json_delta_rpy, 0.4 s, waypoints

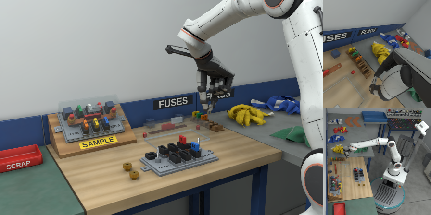R 282 -610 121, 0 -1 -100, -55 -83 0, 11, tips 21 43 176, 22 87 178, 10 63 91, -14 59 80, -31 60 73. Base. Camera 310 536 415, 12 -96 -26, -99 -12 -2

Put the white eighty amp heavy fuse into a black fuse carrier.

{"arm": {"position": {"x": 48.4, "y": 96.8, "z": 0.0}, "rotation": {"roll": 0.3, "pitch": -0.1, "yaw": 31.9}, "grip": 0.00, "thumb": {"thumb_x": 1.2, "thumb_y": 15.4, "thumb_z": -4.0}, "index": {"index_x": 2.1, "index_y": -13.3, "index_z": -4.2}, "middle": {"middle_x": 0.0, "middle_y": 1.3, "middle_z": -1.1}, "ring": {"ring_x": -0.1, "ring_y": 1.0, "ring_z": -0.4}, "little": {"little_x": 1.0, "little_y": -0.9, "little_z": 1.3}}, "base": {"forward": 0.0, "left": -0.1, "turn_left": 0.0}}
